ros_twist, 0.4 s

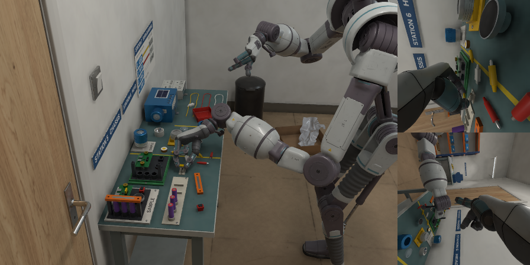R 549 -74 1103, 80 26 -55, -10 95 29, 0, tips 80 106 106, 24 70 156, 8 55 93. L 720 282 835, 13 80 -59, -99 13 -5, 4, tips 21 -42 153, 24 -76 154, 9 -56 79. Base. Camera 504 1614 1807, 10 -85 -52, -99 -11 -1

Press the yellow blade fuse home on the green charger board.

right_twist: {linear: {x: 0.000, y: 0.000, z: 0.000}, angular: {x: 0.00, y: 0.00, z: 0.00}}
right_gripper: {position: 0.000}
right_thumb: {thumb_x: 0.008, thumb_y: 0.006, thumb_z: 0.002}
right_index: {index_x: -0.003, index_y: 0.000, index_z: -0.002}
right_middle: {middle_x: 0.000, middle_y: 0.000, middle_z: 0.000}
left_twist: {linear: {x: -0.001, y: 0.004, z: 0.020}, angular: {x: -0.39, y: 0.40, z: -0.42}}
left_gripper: {position: 0.000}
left_thumb: {thumb_x: 0.000, thumb_y: 0.000, thumb_z: 0.000}
left_index: {index_x: 0.000, index_y: 0.000, index_z: 0.000}
left_middle: {middle_x: 0.000, middle_y: 0.000, middle_z: 0.000}
cmd_vel: {linear: {x: 0.000, y: 0.000}, angular: {z: 0.000}}
